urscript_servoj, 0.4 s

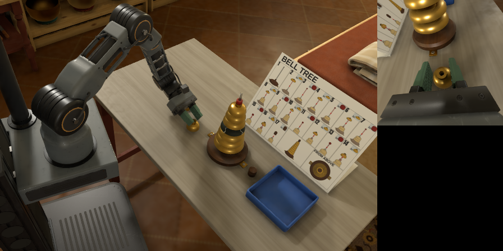R joints -27 56 102 -74 70 -23, 507 37 787, 31 -85 -42, -94 -34 0, 36. Torso joints 458. Base. Camera 54 -736 1734, 33 58 -74, 91 -41 8
servoj([-0.4697, 0.9823, 1.7858, -1.2912, 1.2139, -0.3984])
rq_move(158)
set_torso([0.458])
set_base([0.000, 0.000, 0.0000])

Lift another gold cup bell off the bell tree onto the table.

servoj([-0.4759, 0.9181, 1.8138, -1.2730, 1.2264, -0.4347])
set_base([0.000, 0.000, 0.0001])
